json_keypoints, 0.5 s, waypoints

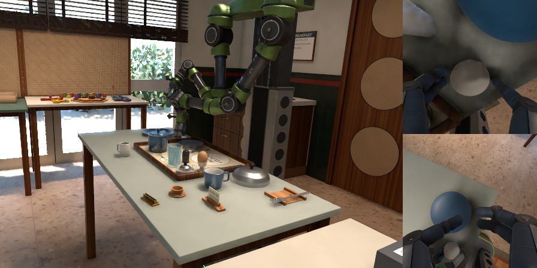R 243 -508 207, 22 -37 -90, -86 -51 0, 20, tips 0 -19 129, 12 18 130, -12 18 130. L 246 -311 17, 0 1 -100, -70 -71 0, 82, tips 0 50 146, 12 -49 147, -12 -50 147. Base. Camera 1059 1275 448, -50 -84 -23, -86 50 5
{"right": {"points": [216.2, -463.6, 315.2, 260.1, -497.7, 206.9, 225.4, -518.2, 206.8], "thumb": [0.0, -19.3, 129.5], "index": [11.5, 18.1, 130.4], "middle": [-11.5, 18.1, 130.3]}, "left": {"points": [246.7, -312.1, 136.7, 210.5, -348.0, 16.5, 282.3, -274.9, 16.8], "thumb": [0.0, 50.1, 145.6], "index": [11.5, -49.3, 146.6], "middle": [-11.5, -49.6, 146.9]}, "base": [0.0, 0.0, 0.000]}

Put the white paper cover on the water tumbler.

{"right": {"points": [216.3, -463.7, 315.0, 260.2, -497.9, 206.8, 225.5, -518.4, 206.7], "thumb": [0.0, -18.9, 129.4], "index": [11.5, 18.6, 130.3], "middle": [-11.5, 18.6, 130.3]}, "left": {"points": [246.6, -312.3, 136.2, 217.1, -341.5, 16.1, 275.7, -281.9, 16.3], "thumb": [0.0, 39.3, 145.6], "index": [11.5, -39.0, 146.5], "middle": [-11.5, -40.9, 146.7]}, "base": [0.0, 0.1, 0.000]}
